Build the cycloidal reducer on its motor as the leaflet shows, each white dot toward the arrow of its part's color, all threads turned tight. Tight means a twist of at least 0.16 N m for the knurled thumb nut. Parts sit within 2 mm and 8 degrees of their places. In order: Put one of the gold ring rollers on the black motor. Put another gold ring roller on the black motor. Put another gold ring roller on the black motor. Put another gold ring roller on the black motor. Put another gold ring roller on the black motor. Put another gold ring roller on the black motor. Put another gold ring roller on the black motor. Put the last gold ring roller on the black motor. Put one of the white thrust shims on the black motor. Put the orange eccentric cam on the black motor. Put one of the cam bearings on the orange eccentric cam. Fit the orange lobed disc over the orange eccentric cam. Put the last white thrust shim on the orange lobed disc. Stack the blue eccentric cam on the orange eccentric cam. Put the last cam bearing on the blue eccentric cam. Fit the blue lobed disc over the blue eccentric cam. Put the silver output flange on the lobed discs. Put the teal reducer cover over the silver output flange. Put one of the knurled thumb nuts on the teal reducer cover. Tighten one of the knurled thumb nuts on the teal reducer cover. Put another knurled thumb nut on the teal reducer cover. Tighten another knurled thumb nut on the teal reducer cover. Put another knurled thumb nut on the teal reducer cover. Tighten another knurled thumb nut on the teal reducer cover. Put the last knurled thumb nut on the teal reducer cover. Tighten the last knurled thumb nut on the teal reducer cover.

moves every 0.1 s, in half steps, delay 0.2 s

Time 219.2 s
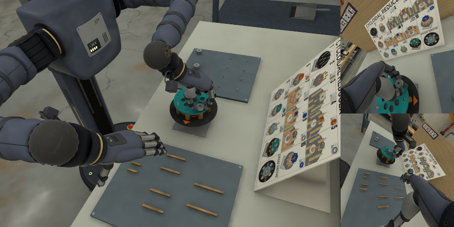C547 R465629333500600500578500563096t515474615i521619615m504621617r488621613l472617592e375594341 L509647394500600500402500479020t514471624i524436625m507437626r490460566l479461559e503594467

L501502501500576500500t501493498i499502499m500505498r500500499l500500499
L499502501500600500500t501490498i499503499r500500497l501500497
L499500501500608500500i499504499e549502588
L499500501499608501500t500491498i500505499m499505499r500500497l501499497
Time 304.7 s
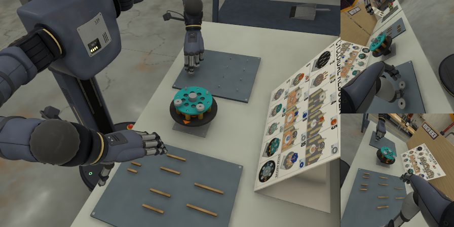C547 R465629333500600500578500563096t515474615i521619615m504621617r488621613l472617592e376595341 L504666469500600500509500600030t515476624i523431625m506431626r490460566l478461559e502616572

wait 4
L499500499
hold
hold
hold
L503516497
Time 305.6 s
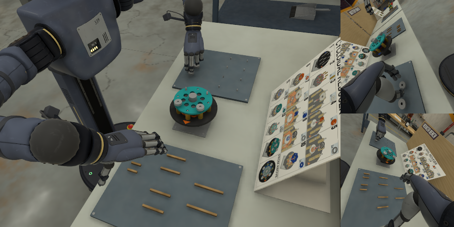C547 R465629333500600500578500563096t515474615i521619615m504621617r488621613l472617592e376595341 L504666469500600500509500600030t515476624i523431625m506431626r490460566l478461559e502616571

L503532495
L503534495
L501528499
L499516501
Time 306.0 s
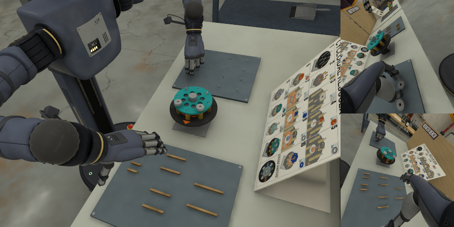C547 R465629333500600500578500563096t515474615i521619615m504621617r488621613l472617592e376595341 L505671468500600500509500600030t515476624i523431625m506431626r490460566l478461559e503618570

L500504500499502499500
Le501492499
L500500500500500500500t500496500i500504500m500505500
Lt500495500m500506500
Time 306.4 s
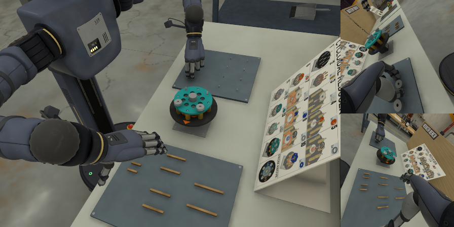C547 R465629333500600500578500563096t515474615i521619615m504621617r488621613l472617592e376595341 L505673468500600500510500599030t515476624i523431625m506431626r490460566l478461559e503618570

Lt500495500i500505500m500506499
Lt500495500i500505500m500506499
Lt500498500i500505500m500506500
Li500501500m500501500
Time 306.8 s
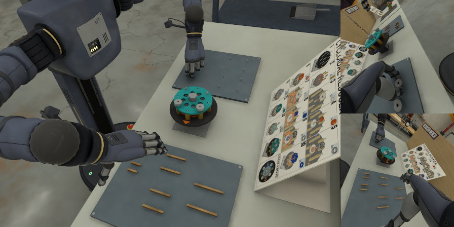C547 R465629333500600500578500563096t515474615i521619615m504621617r488621613l472617592e376595341 L505673468500600500510500600019t515471625i524436626m507438626r490460566l478461559e503617570

Lt500492498i500502499m500502499r500500499l501500499
Lt501487496i499504498m499503497r500500497l501500497
Lt501486496i499505498m499505497
Lt501487496i499507498m500507497r500500497l501500497
